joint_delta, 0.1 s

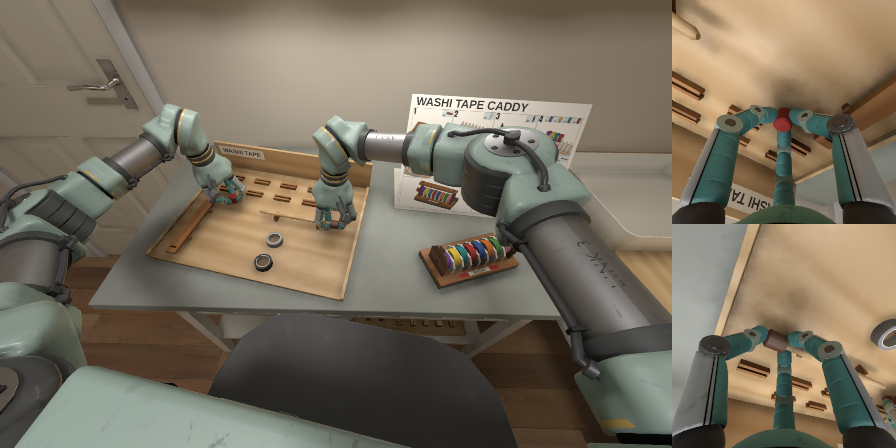R joints 91 -7 -106 63 -105 85 136, 527 121 38, 0 7 -100, 2 100 7, 21, tips 0 -29 147, 11 7 149, -11 7 149. L joints 62 55 -57 80 -138 103 138, 567 416 33, 16 -9 -98, -85 48 -19, 16, tips 0 15 145, 14 -8 146, -14 -8 146. Torso joints 316. Base. Head 12 50. Camera 103 19 547, 63 13 -76, 20 -98 0

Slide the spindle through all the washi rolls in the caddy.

R532504511509514524490485t500508497i495496497m505496497 L532507492511499534492485t500487493i482510490m517508491 B500500500
